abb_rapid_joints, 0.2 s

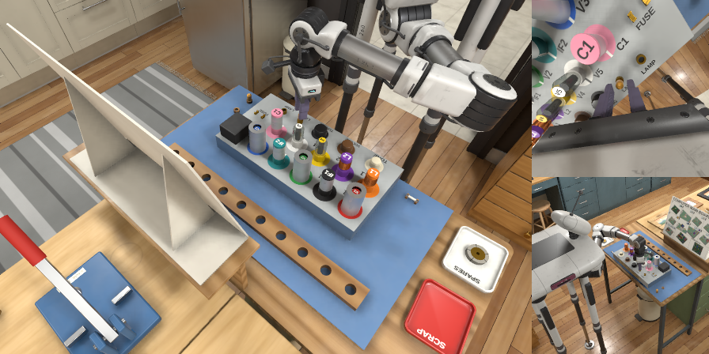R joints -54 94 75 134 76 98 134, 565 -73 962, 0 1 -100, -58 -82 0, 25. Torso joints 613. Base. Camera 1123 299 1572, -45 -39 -80, -66 75 0
MoveAbsJ [-54.5,94.1,75.0,134.0,76.5,98.1,134.3], vmax, fine, tool0;
g_MoveTo 24.5;
Set_torso [613.2];
Set_base [0.0,0.0,0.0];

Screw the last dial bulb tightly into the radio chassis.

MoveAbsJ [-53.6,101.5,72.6,131.6,69.7,95.3,122.2], vmax, fine, tool0;
Set_base [-0.1,-0.2,0.0];
